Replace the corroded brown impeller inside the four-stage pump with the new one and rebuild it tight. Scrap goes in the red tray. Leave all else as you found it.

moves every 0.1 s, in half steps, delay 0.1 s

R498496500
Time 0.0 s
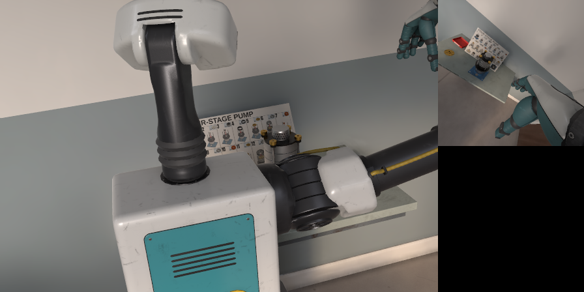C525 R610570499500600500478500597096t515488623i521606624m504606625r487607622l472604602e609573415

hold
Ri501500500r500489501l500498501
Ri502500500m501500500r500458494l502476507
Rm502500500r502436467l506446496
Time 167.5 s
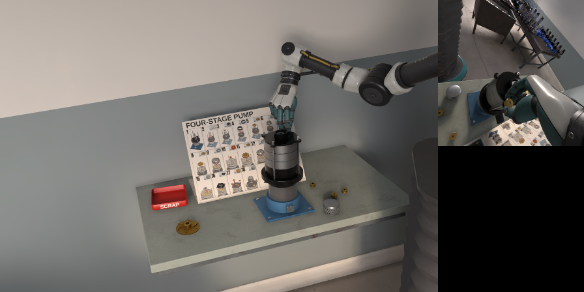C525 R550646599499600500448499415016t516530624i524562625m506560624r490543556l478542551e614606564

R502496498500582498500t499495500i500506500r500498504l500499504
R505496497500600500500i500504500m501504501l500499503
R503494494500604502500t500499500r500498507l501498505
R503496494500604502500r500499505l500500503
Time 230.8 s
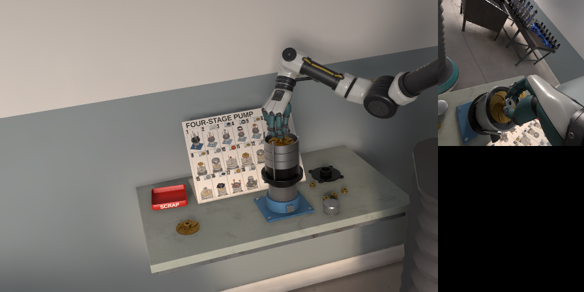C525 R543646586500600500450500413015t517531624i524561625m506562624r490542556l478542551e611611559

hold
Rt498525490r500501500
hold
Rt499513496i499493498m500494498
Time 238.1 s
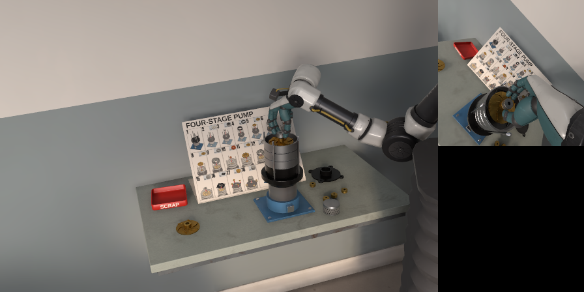C525 R542646586498600500467500594030t515524624i524569625m507569625r490540566l479539560e614634529

R501498496499614496500
R501496496498614498500
R501496496500592498500
R501496496500550498500
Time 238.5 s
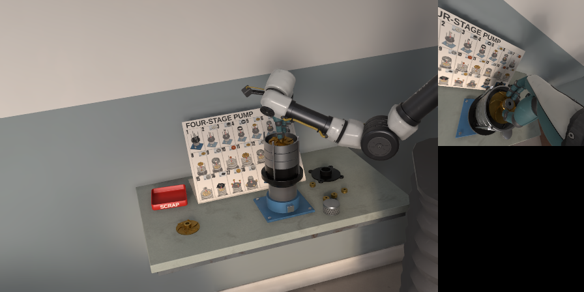C525 R542646586499600500538500593030t515524624i524569625m507569625r490540566l479539560e599626525

hold
hold
hold
R501496496500502500500t500504500i500496500m500496500
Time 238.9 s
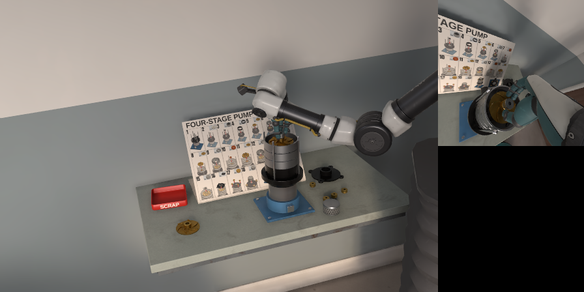C525 R542646586499600500544500590030t515524624i524569625m507569625r490540566l479539560e597625525

hold
Ri500496500m500496500
R500496498500496500500t500503500i500496500m500496500
R502496498500490500500t500503500i500496500m500496500
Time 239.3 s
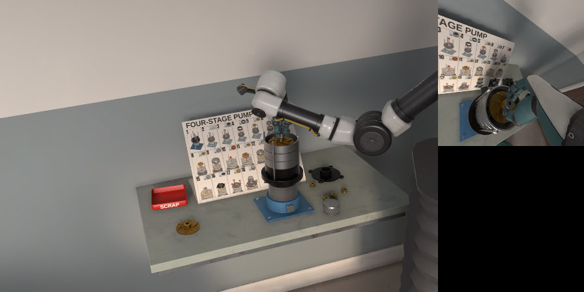C525 R542646586500600500544500590022t515528624i524565625m507565625r490540566l479539560e597625525

R502496498500478500500t500503500i500496500m500496500
R503496496500446500500t501504499i499499499m500499499
R503496496500414500500t501515495i499494498m499495497r500500498l500500498
R503496496500392500500t502525491i498489496m499490495r500500497
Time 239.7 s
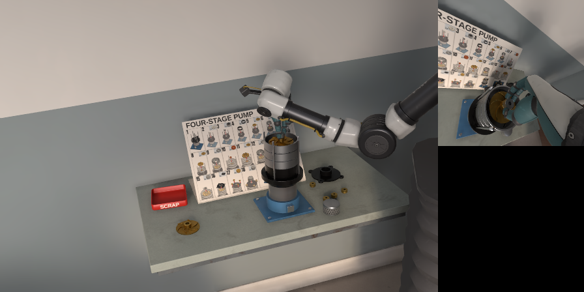C525 R542646586500600499513501599018t516530624i524563625m506563625r490540566l479539559e603630525

R502496498502386500500t502526490i498487496m499489495l501500497
R502496500502386502500t501525491i498486496m500488496r500500497l501501497
R500496500502388502500m500489496r500500497
R500496500500388500500i498486495l500500498
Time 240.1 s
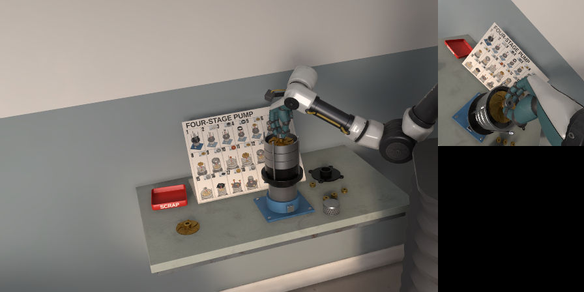C525 R542646586500600500441500580016t516531624i524562625m506561624r490540562l479540556e621635534

R500496498500388500500t501526490r500500497l500500498
R500496498500388500500
R500496498498386500500r500501497l500501498
R500496498498386500500
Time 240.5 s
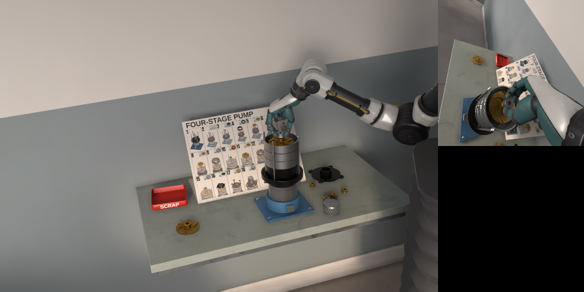C525 R542646586501600501402500517015t516531624i524562625m506561625r490540559l479540554e633628552

R500496498498388502500
R500496498498388502500t500526490r500501498l500501498
R500496498498388500500
R500496498500386500500
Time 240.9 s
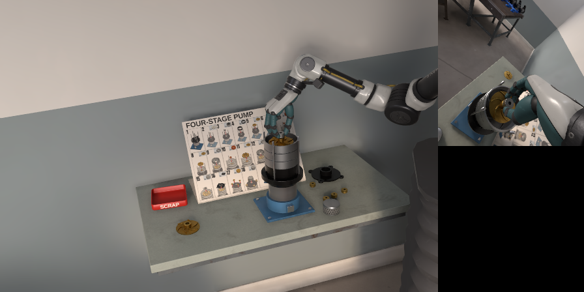C525 R542646586500600500416500446015t516531624i524562625m506561625r490541557l478541551e625618560

R500496498500392500500r499502499
R501496496500428502500
R501496496500468500500
hold
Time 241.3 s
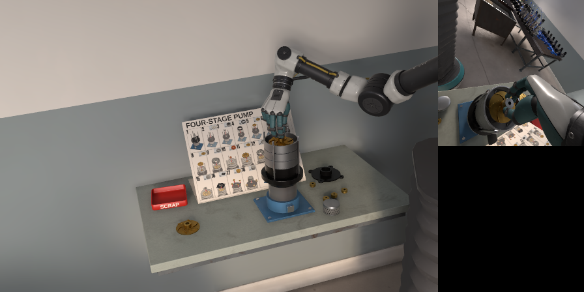C525 R542646586499600499454499411015t515531624i524562625m506561625r490543556l478541551e610610559

hold
Rt500520493i498490497m500492497
R501496496500500500500t500507498i499497499m500497499
R501496496500504500500t500499500i500501500m500501500
R501496496500516500500t500497500i500503500m500503500
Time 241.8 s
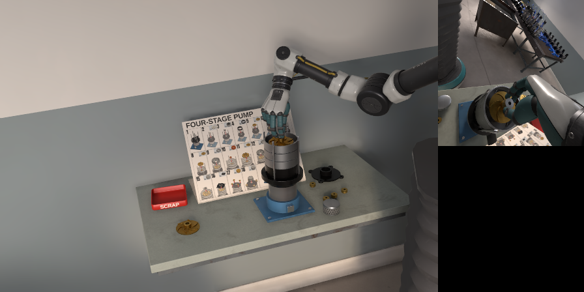C525 R542646586500600499454499411017t516530624i524562625m506561625r490543556l478541551e610610559

R500496498502552500500t500496500i500505500m500505500
R502496498502588500500t500496500i500506500m500507500r500498504l500500503
R505496497500608500500t500496500r500499504l500499503
R505496497500612500500t500498500i499503500r500498507l501498506
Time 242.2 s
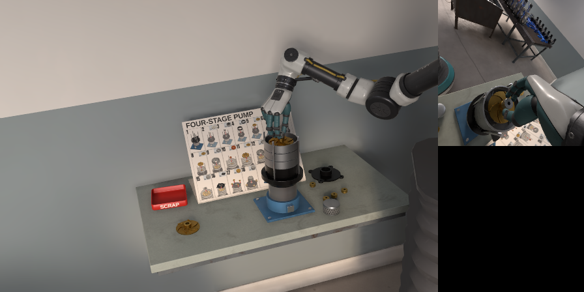C525 R542646586500600501423501437027t515525624i524568625m506567625r490542558l478541552e625618560

R501496496500614502500r500500504l500499503
R499498496500614502500t500501500r500500504l500500503
R497498495500614502500r500500502l500500502
R498498498500614500500r500500502
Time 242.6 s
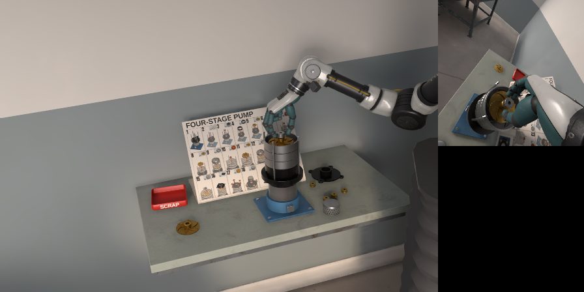C525 R543646586500600500400500507030t515524624i523570625m506569625r490541563l478540557e634627553

R498498498500616500500r500500502
R500498498500616498500l501500501
R501498496500614498500r500499501
R501498496500614498500r500499501
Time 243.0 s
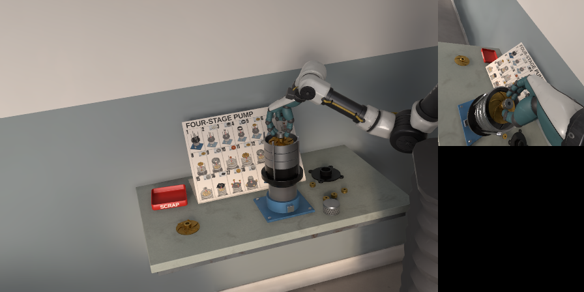C525 R542645586499600500433499575030t515524624i523570625m506569625r490541565l478540559e621635535

R501498496498616498500l500499501
R501498496498614498500
R501498496499614496500
R501498496501608496500
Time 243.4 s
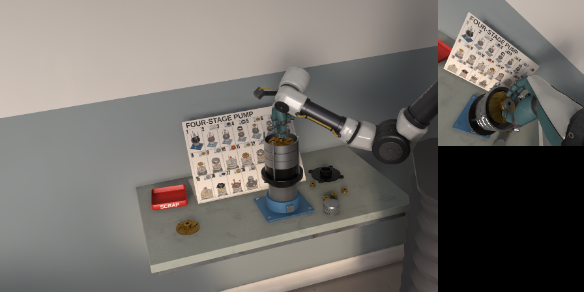C525 R542646586498600500504501600030t515524624i523570625m506569625r490540566l478539560e604630525

R501494496500572498500
R501494496500532498500
hold
hold
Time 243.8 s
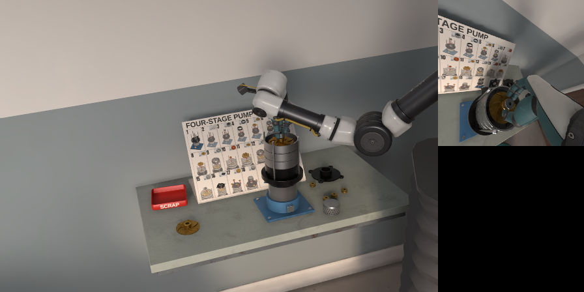C525 R542646586500600500544500590030t515524624i523570625m506569625r490540566l478539560e597625525

hold
R500498498500500500500t500504500i500491500m500496500
hold
Ri500496500
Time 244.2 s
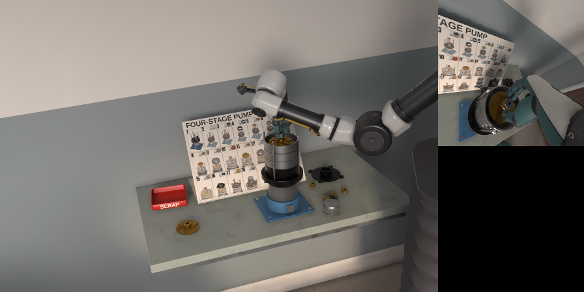C525 R542646586500600500544500590025t515526624i524566625m506568625r490540566l478539560e597625525

R501496496500498500500t499503500i500499500m500496500
R501496496500492500500t500499500m500496500
R501496496500478500500
R502496498500446500500t500503499i500498499m500500499
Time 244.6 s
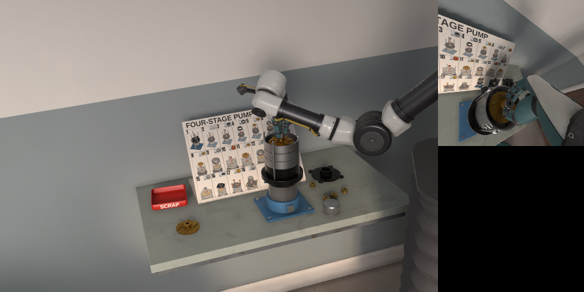C525 R542646586500600500541500591021t515528624i524564626m506563625r490540566l478539560e598625525

R503496496500412502500t501511497i499495498m500497498r500500497l501501498
R503496496500392502500t501517496i499492498m500495498l501501497
R502496498502388500500t500511498i499494499m500495499r500500497
R502496498502388500500t500511497i499493498m500494498r500500497l501500497
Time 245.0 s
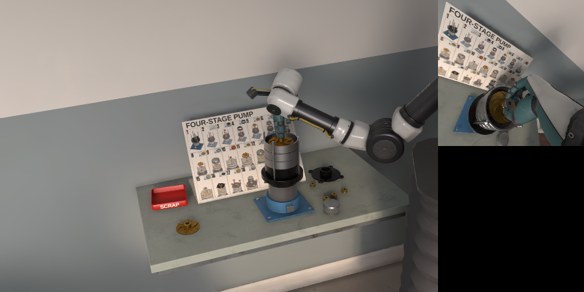C525 R542646586500600499484501599017t516531624i524562625m506563624r490540564l479540557e612634528

R500496498500388500500t500513496r500500497
R500496498500386500500t500516495i499492497m500493497l500500498
R500496498500388502500r500500497l500500498
R500496498500386502500t500517495i499492498m500492497l500500498
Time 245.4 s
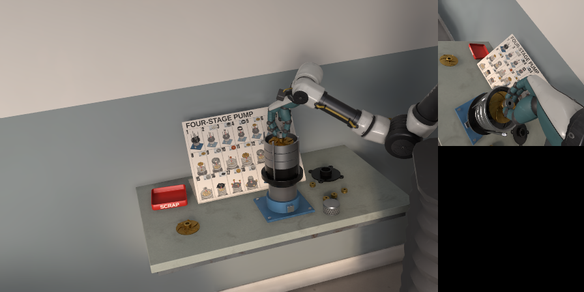C525 R542646586501600500421500561016t516531624i524561625m506562624r490540561l479540555e628633543

R500496498498386502500r500501497l500501498
R500496498498386500500
R500496498498390500500
R500496498498388500500i498491497r500501498l500501498
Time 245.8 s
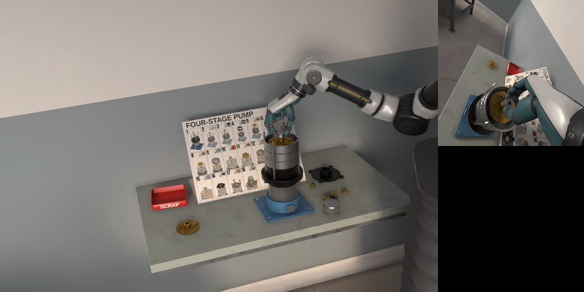C525 R542646586500600500401501489016t516531624i524561625m506563625r490541558l478541553e632622558

R500496498500386502500
R500498498500386502500
R500498498500394502500r500502499
R500496498500428500500
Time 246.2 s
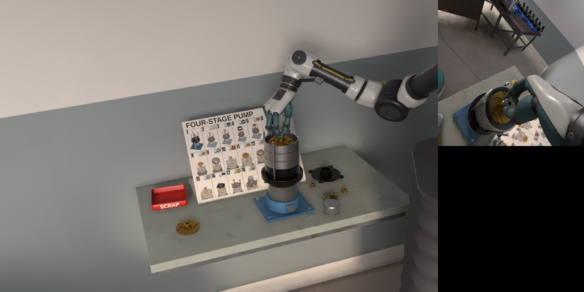C525 R542646586500600500435500424016t516531624i524561625m506562625r490542556l478541551e614613559

hold
hold
hold
R501496496500500500500t499513496i499494498m500494498
